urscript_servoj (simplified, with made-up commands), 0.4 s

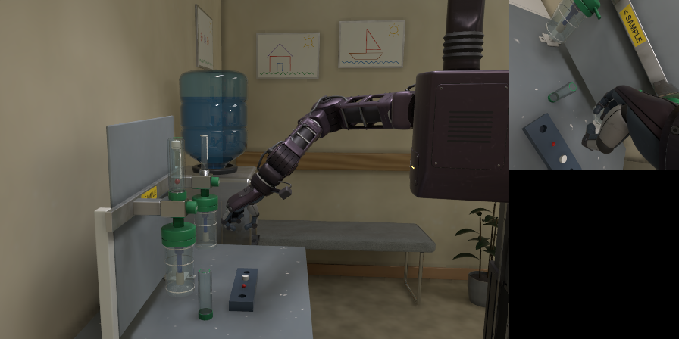R joints 88 43 -114 115 34 -58 65, 503 -114 195, 11 -20 -97, 90 43 1, 11, tips 14 23 90, 15 55 92, 6 37 62, -8 34 55, -17 33 50. Torso joints 742. Base. Camera 201 869 519, 26 -95 -16, -97 -26 0
servoj([1.5420, 0.7539, -1.9885, 2.0158, 0.5993, -1.0187, 1.1398])
rq_move(221)
set_thumb([0.014, 0.023, 0.090])
set_index([0.015, 0.055, 0.092])
set_middle([0.006, 0.037, 0.062])
set_ring([-0.008, 0.034, 0.055])
set_little([-0.017, 0.033, 0.050])
set_torso([0.742])
set_base([0.000, 0.000, 0.0000])

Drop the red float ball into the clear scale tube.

servoj([1.2987, 0.7942, -2.0048, 1.7381, 0.4618, -0.6418, 1.1710])
set_thumb([0.014, 0.022, 0.089])
set_index([0.014, 0.056, 0.092])
set_base([0.000, 0.000, -0.0001])
